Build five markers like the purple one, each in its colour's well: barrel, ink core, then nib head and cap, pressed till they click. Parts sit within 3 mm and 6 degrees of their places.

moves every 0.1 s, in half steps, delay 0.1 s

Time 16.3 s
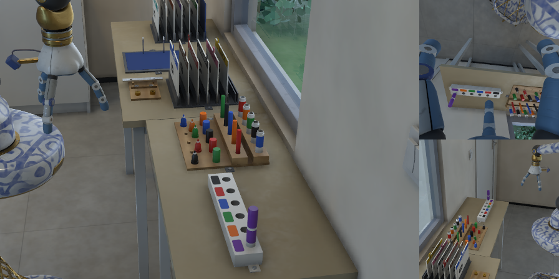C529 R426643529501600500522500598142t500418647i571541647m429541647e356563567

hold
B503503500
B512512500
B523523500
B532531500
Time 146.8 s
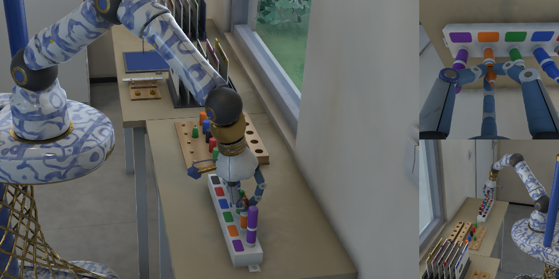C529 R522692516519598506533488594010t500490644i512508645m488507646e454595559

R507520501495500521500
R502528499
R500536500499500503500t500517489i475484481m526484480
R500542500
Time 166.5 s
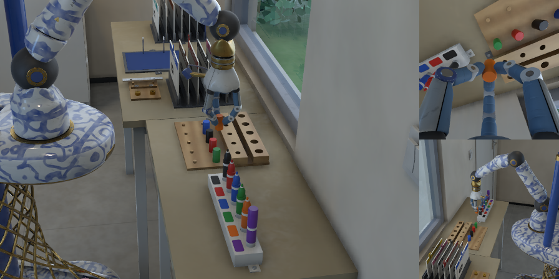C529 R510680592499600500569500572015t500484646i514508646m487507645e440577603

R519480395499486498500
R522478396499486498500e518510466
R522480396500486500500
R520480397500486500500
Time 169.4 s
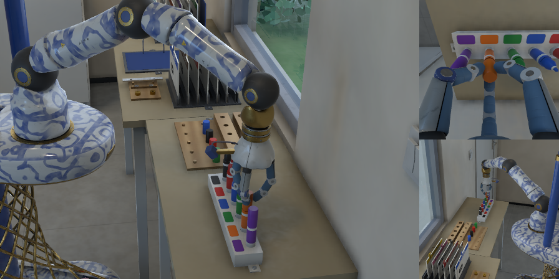C529 R524687517497600499535502594015t500485645i515508646m487508646e462603564

R500504500t500516491i481486487m517489489
R500508500t500525484i470480475m528482478
R500512500t500529480i465478469m533480471
R500516500i465478468
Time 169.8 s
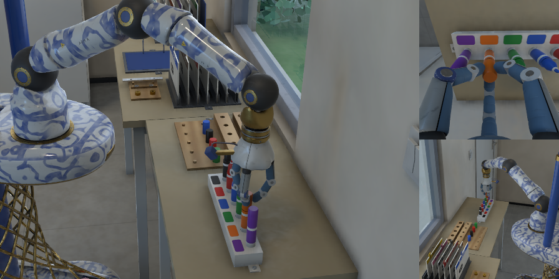C529 R524688517497600499535502594015t500485645i515508646m488507645e462604564

R500518500m532481473
R502522499
R502522499
R500518500t500528482i464479470m533480470
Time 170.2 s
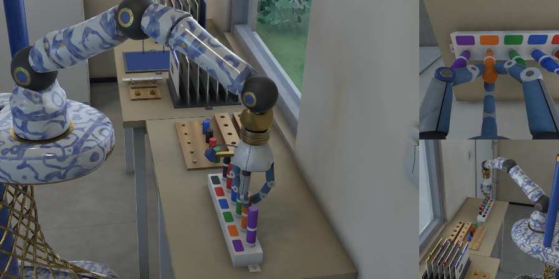C529 R524689517497600499535502594013t500486644i514508645m489507644e462604563

R500502500
R500490500
R499488498
hold
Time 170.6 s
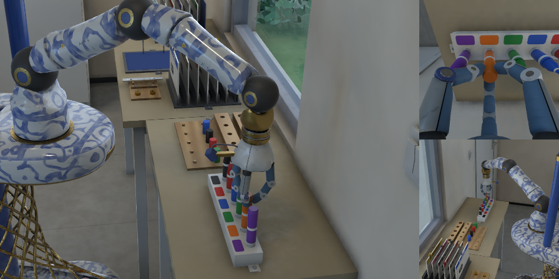C529 R524688517497600499535502594014t500485645i514509645m489507645e462604563

hold
hold
R502504499t500515492i480488487m519489487
R502510499t500499500i499500500m501500500
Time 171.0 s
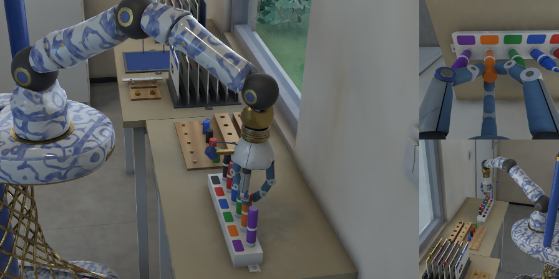C529 R524687517497600499535502594014t500485645i514509645m489507645e462604563

Ri501500500m499500500
R500498500t500499500i501501500m499501500
R500482500t500499500i501501500
R501462502500498500500t500498500i501501500m499501500
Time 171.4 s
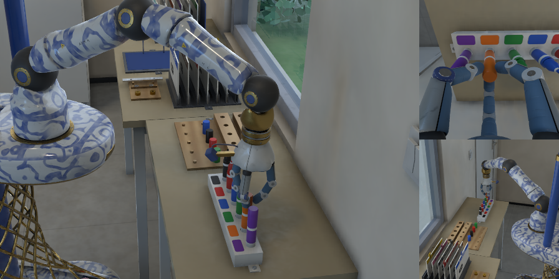C529 R524688517497600499535502594019t500483645i516510646m486508645e462604563

R498438510500490500500t500491500i507504500m491505500
R496426522500482500500t500491501i507504500m490506501
R490438553500478500500
R483460584500478500500m496502501
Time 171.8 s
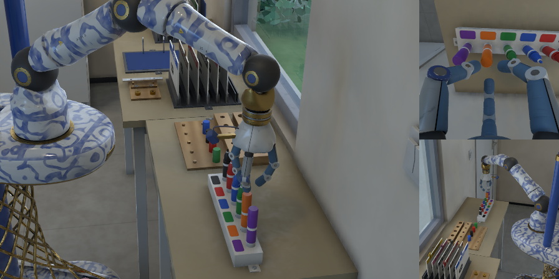C529 R524676519497600499528502596032t500475646i521513646m480512646e459599565

R481482601500476500500
R479500606502476499500t500499500
R478514604503476501500e473462555
R480522603501478502500
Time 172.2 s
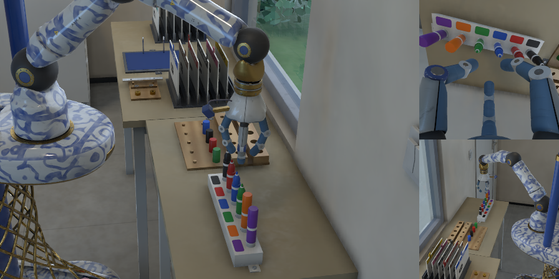C529 R520671540499600498510502599039t500473646i523514646m476514647e451586577

R480526603500478500500
R479528602502476499500
R479530602503476501500
R481532601501476502500
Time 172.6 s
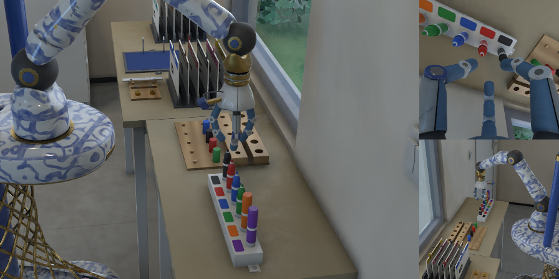C529 R516677563499600498492502600039t500472646i524514646m476514647e446580587

R481534601500476500500
R480536599502478499500
R480544594503478501500
R483552588503476501500
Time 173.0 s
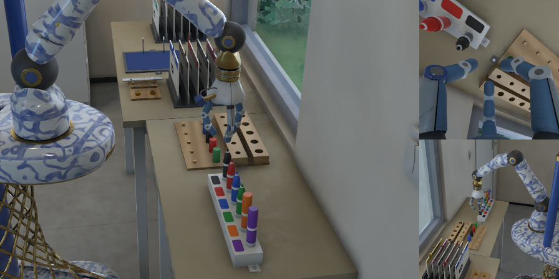C529 R512685585500600498475501597039t500472646i524514646m476514647e444578594

R487558566502478499500
R490558541502480499500
R495548521502484499500e521518514
R499532507502488499500e515514508
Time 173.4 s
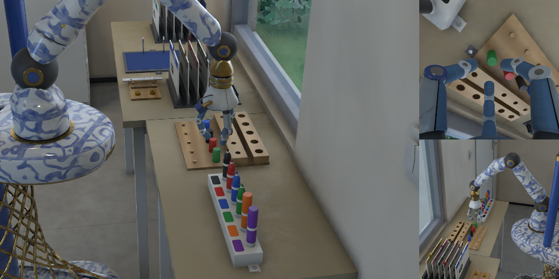C529 R509697600500600499458500591039t500472646i524514646m476514647e448582599

R499516503
R499504498500498500500
hold
R500498500
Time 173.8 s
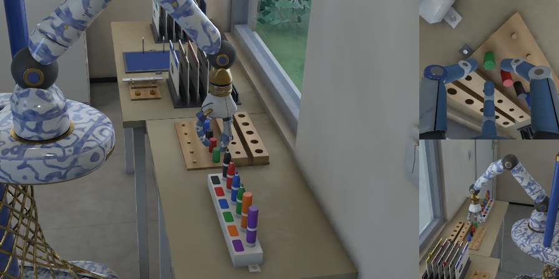C529 R509702601500600500453500588039t500472646i524514646m476514647e450583600

R500502500t500502500i499499500m502499500
R497516499t500508500i494496500m507496500
R495530496t500511500i491494500m510494500
R498532496t500511500i491494500m510494500
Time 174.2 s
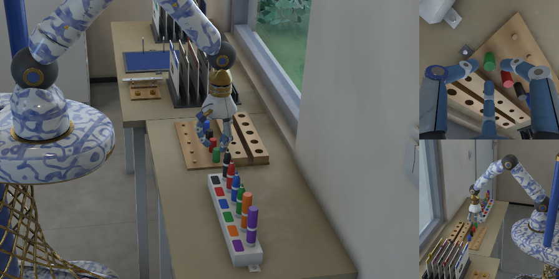C529 R509703601500600500453500588035t500475646i522513646m478513647e451584600

R499528498t500501500i499499500m503498499
R500516500t500505498i493496497m508495496
Rt500510495i487493493m514493492
Rt500514493i483490490m517491490
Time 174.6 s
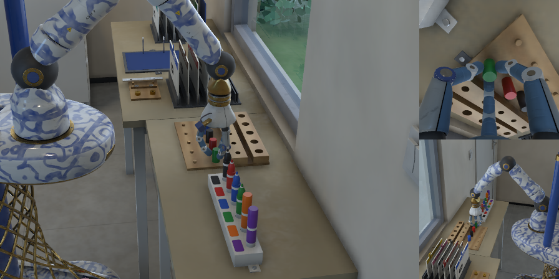C529 R509709601500600500453500588019t500483646i516509646m486508646e453587600

Rt500512494
hold
hold
R500484500500506500500i484492491
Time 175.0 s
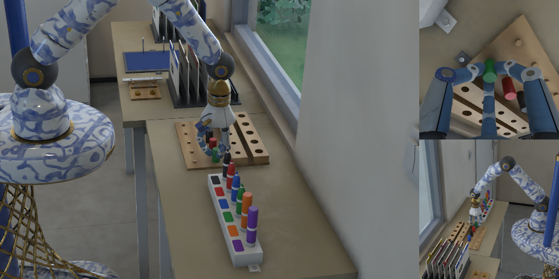C529 R509709601500600500453500588015t500485645i515508645m487507645e453587600

R501466497500512500500
R502442490500518500500
R503426480500522500500
R508420460500522500500
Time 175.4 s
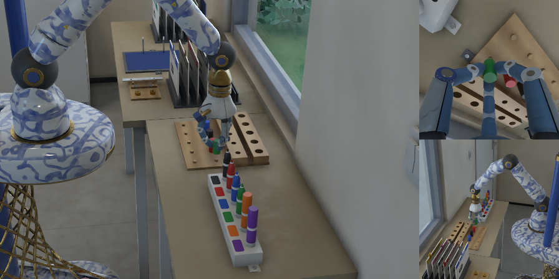C529 R509700599500600500463500593015t500485645i515508645m487507645e450583599

R514422436500524500500
R516430419500524500500
R517440412500524500500
R518448407501524502500
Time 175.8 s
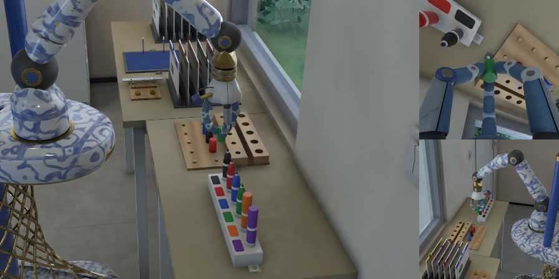C529 R512682582501600500483500599015t500485645i515508645m487507645e443577592

R521456403501524502500e509506475
R521462398500526500500
R519466399498526501500
R520470397498524501500
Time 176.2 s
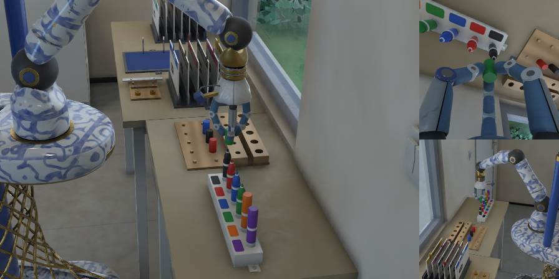C529 R516674563500600501500499600015t500485645i515508645m487507645e444578588

R522476396499524498500
R521488394499524498500
R518502398500524500500
R515526422500524500500
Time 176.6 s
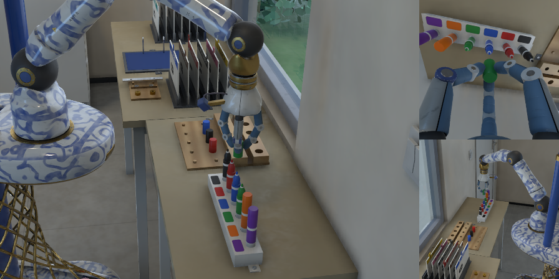C529 R520669539500600501518499598015t500485645i515508645m487507645e450584578

R511544449499522498500
R505542475497516499500
R501532493497512499500i483493491
R500516500499508498500
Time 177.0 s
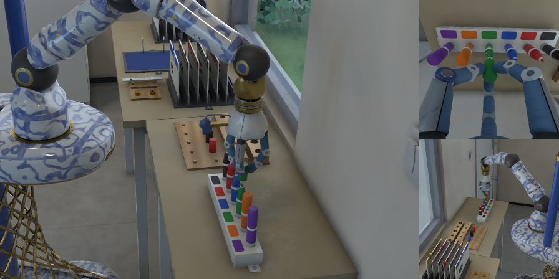C529 R521678529500600500532500595015t500485645i515508645m487507645e456591571

R500504500
R500500500500500500500
hold
R498502501
R498510501i484492491m517493491
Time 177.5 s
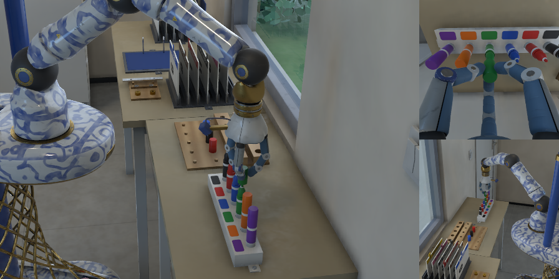C529 R522679529500600500535500594015t500485645i515509645m487507645e456592571

R499518503
R501524502
R501524502
R500522500
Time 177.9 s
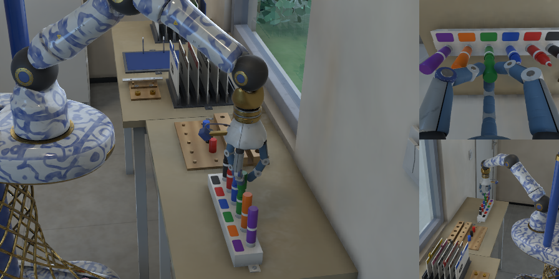C529 R521684530500600500535500594015t500485645i515509645m487507645e457593571

R500518500e507508505
R500512500
hold
hold
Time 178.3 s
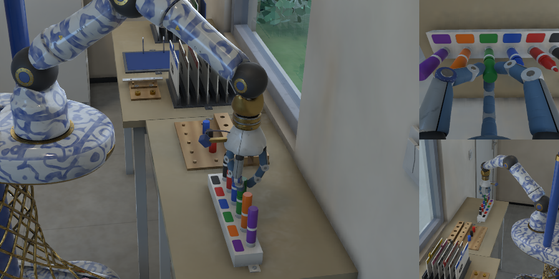C529 R522687530500600500535500594015t500485645i515509645m487507645e458594572

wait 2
R500504500t500518490i474486483m526487482
R500508500t500527482i465481470m535482469
R500512500t500527482i464480469m536481468
R499516498
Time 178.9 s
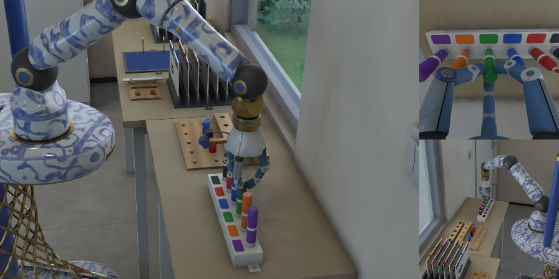C529 R522688530500600500535500594014t500486645i514508645m487507645e458595572

R499518498i464481469
R500522500
Rt500526482i465480470m535480469
R498516501
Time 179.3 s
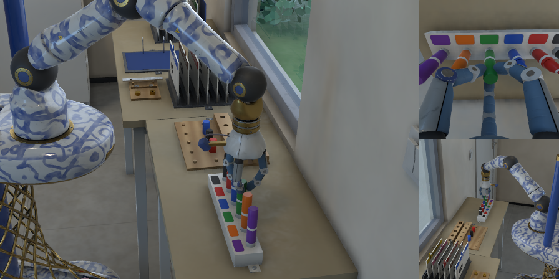C529 R522689529501600500535500594013t500487644i514508644m487507644e459595571

R498502501
R500490500
R500488500
hold
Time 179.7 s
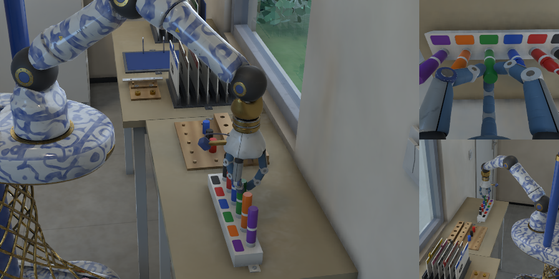C529 R521688530500600500535500594013t500487644i514508645m487507645e458595571

hold
hold
R500504500t500514492i480489488m520489487
R501508497t500499500i499500500m501500500
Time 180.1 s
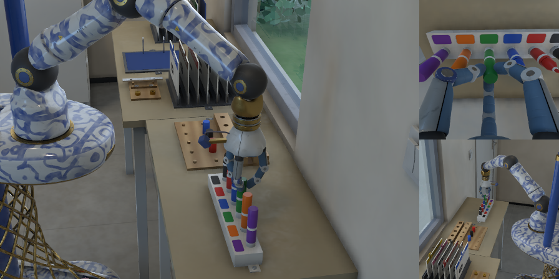C529 R521687530500600500535500594014t500487644i514508645m487507645e458594571

R501506497i501500500m499500500
R500498500t500499500i501501500m499501500
R500482500t500499499i501501499m499501499
R501462502t500498499i501501499m499501499
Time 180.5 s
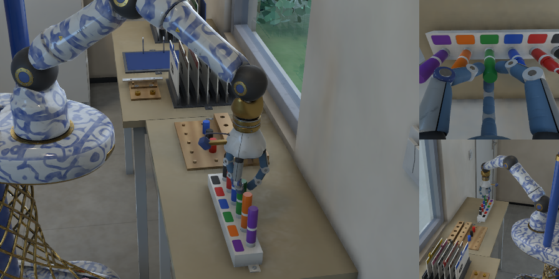C529 R521688529500600500535500594019t500484645i517509646m485508646e458595571

R498442513500506500500t500491500i507504500m492505500
R494434531500514500500t500490502i508504501m492505501
R487456561501518502500i506503501
R481486589501518502500i502501501m497502501
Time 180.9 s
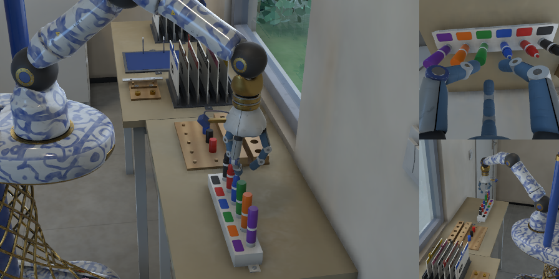C529 R520675537501600500543500590036t500474646i523513646m478512646e453588576

R479506602498518501500
R480516603500518500500t500499501m499501501e479474559
R481520601501518502500
R481522601501518502500
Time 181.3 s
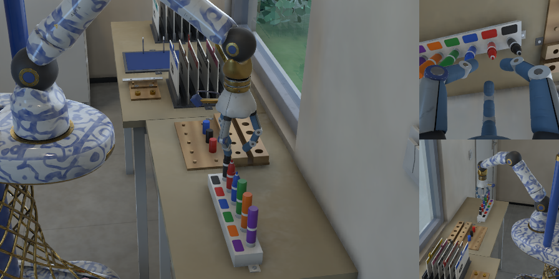C529 R517677557501600500553500584039t500473647i524513646m476513646e449582586

R479520602501516502500i500501500
R479520602501516502500
R479520602500518500500
R479520602500518500500
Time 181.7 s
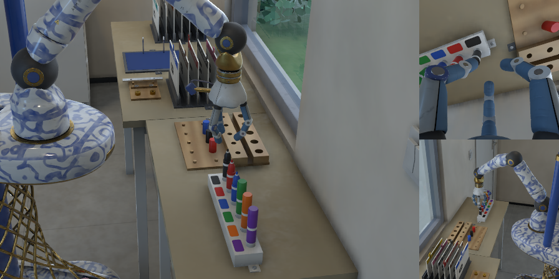C529 R513682579500600500564500577039t500472647i523514646m476514647e445579596

R479520602501518502500
R481522601501518502500e489504549
R481520601500518500500e489506551
R481520601500518500500e489506549
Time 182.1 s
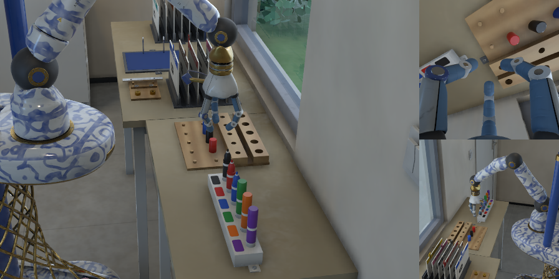C529 R509687602500600500574500567039t500472647i524514646m476514647e442578607

R481520601500518500500
R481522601500518500500
R481520601502518499500
R481522596502518499500
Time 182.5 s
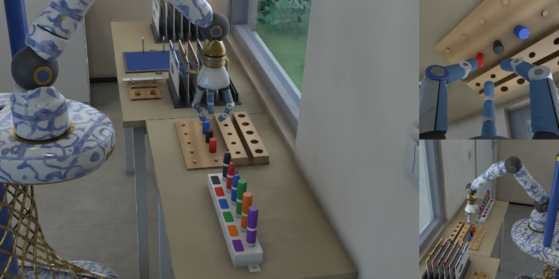C529 R505692625500600499583501556039t500472647i524514646m476514647e439580618

R483532579501516502500
R489538556501514502500
R494536528502512499500
R498530508502510499500
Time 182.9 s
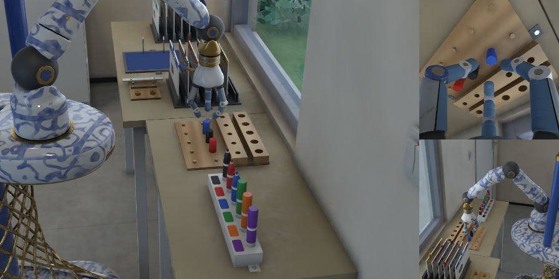C529 R502700641500600500590501544039t500472647i524514646m476514647e440586628

hold
R500504500
hold
hold
R500516500t500504500i498498501m503498500
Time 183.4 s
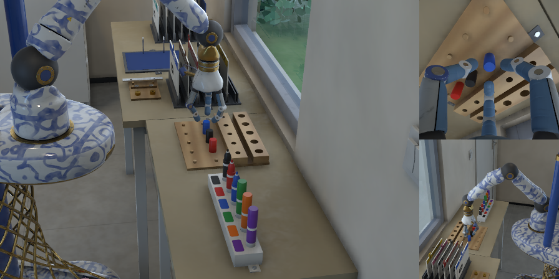C529 R502702641500600500591500542039t500472647i524514646m476514647e441587628

R500530500t500509500i494496500m508496500
R502532499t500513500i490494500m511494500
R499526498t500507500i494496500m506497500e507516512
R500514500t500505498i493496497m506496497e501510511
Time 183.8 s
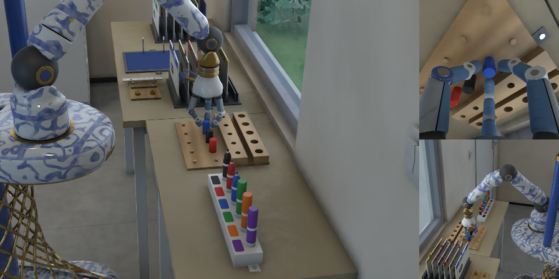C529 R502707641500600500591500542025t500481647i519511647m482511647e443589629

R500504500t500509495i487493493m512493493e500502504
Rt500514493i482490490m518490490
hold
hold
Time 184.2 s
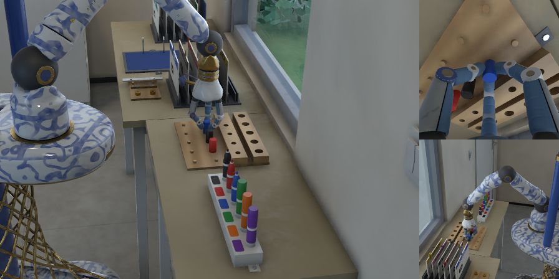C529 R502709641500600500591500542016t500485646i514508645m486508646e443590631

hold
R499486498500496500500
R500468496500490500500m516490490
R503452480500486500500
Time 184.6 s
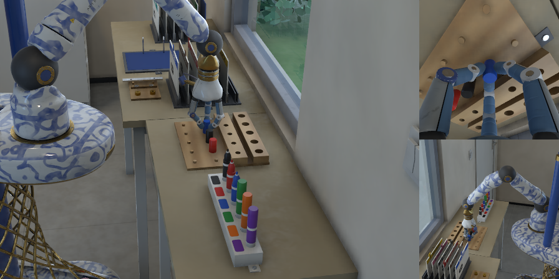C529 R502708641500600500590500543016t500485646i514508646m486508646e443590630

R509442461500484500500
R512442437500484500500
R513448418500482500500
R518456409500482500500
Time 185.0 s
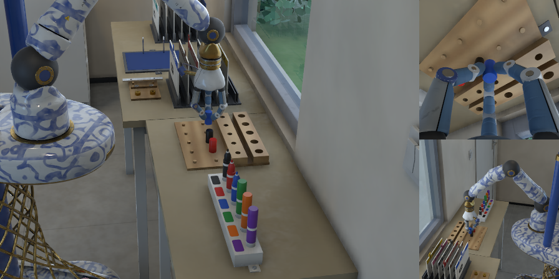C529 R504695630500600500584500555016t500485646i514508645m486508646e439581620

R518464407498482501500
R518468402498480501500
R518472402500480500500
R518474402500482500500
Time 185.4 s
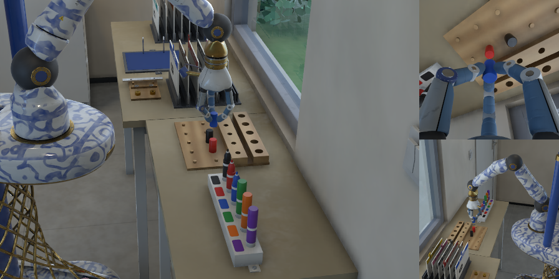C529 R507687608500600500574500567016t500485646i514508645m486508646e440578608

R518474402500482500500
R520472401500482500500e509500466
R518474402498482501500
R519474404497482499500
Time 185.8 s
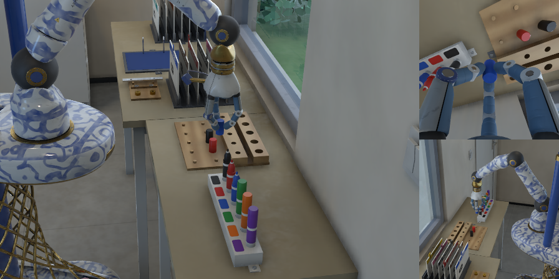C529 R511682589500600501566500575016t500485646i514508645m486508646e442577602

R520474401499482498500
R517474400500482500500
R518476402500482500500
R520478401500480500500
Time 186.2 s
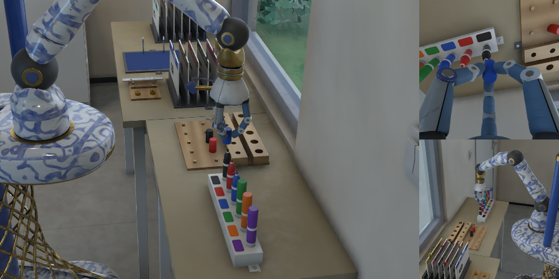C529 R514676567500600500554500584016t500485646i514508645m486508646e445579592

R518486402499480498500
R515504417499484498500
R511522440499486498500
R507528467500488500500
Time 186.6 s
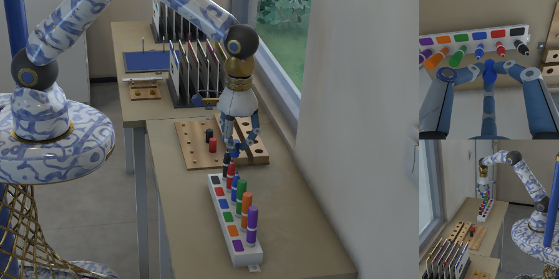C529 R518674545500600500540500591016t500485646i514508645m486508646e451585580

R502526487500490500500
R499514498497494499500
R498504501
hold
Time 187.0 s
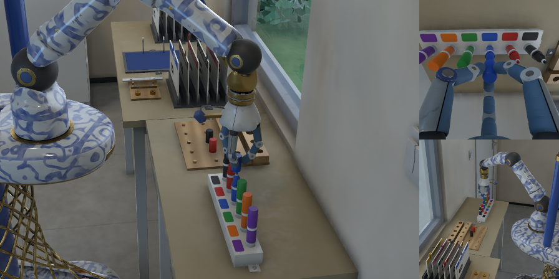C529 R518679542500600500535500594016t500485646i514508645m486508646e452586579

hold
R503512501
R505522502
R504526503
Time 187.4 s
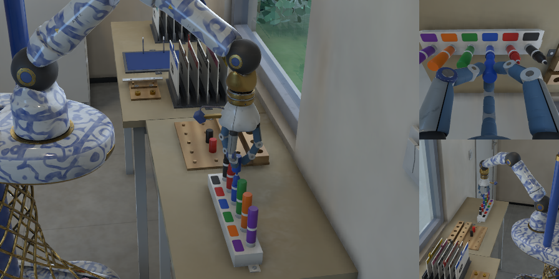C529 R519680542500600499535501594016t500485646i514508645m486508646e453586579

R501524502
R500522500
R499520498e509508504
R498512501
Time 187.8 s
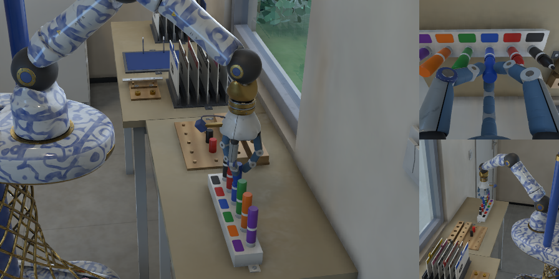C529 R519686542500600499535501594016t500485646i514508645m486508646e455589579

hold
hold
hold
R502504499t500516491i480489488m520487487
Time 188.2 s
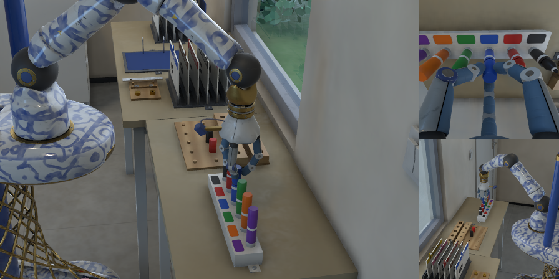C529 R519687542500600499535501594016t500485646i514508645m486508646e455589579

R500508500t500526484i469483476m531481475
R500512500t500530480i464480470m536479469
R500516500i464480469m536479468
R500518500m537481469
